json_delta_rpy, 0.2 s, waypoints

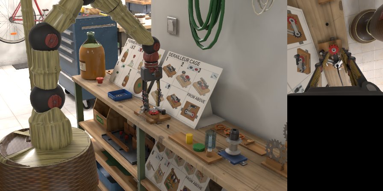R 486 241 89, 2 0 -100, -98 -18 -2, 46. Base. Camera 155 -1301 708, 17 92 -35, 98 -19 -1

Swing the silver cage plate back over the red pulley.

{"arm": {"position": {"x": -14.8, "y": 11.7, "z": 4.3}, "rotation": {"roll": 1.0, "pitch": 0.1, "yaw": -14.5}, "grip": 0.16}, "base": {"forward": 0.0, "left": -0.1, "turn_left": 0.0}}
